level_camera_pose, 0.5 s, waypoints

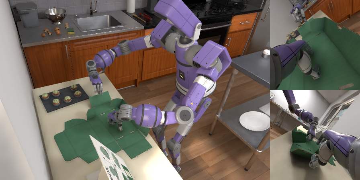R -179 856 1062, 19 83 -52, 29 -56 -78, 28, tips 16 17 106, 16 77 108, 6 43 74, -10 40 66. L -66 923 864, -2 100 -1, 63 1 -78, 29, tips 15 -16 107, 16 -77 108, 6 -43 74, -10 -41 66. Base. Camera 1772, 3 60 80, 100 -5 0
R455714515519583448529444422028t500500500i500500500m500500500r500500500 L483731466498600499563501422029t500500500i500500500m500500500r500500500 B500500500

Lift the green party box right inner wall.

R462705505520582447528443423028t501500500m500500499r500500499 L484735466500600500562500422029t499499502i500501502
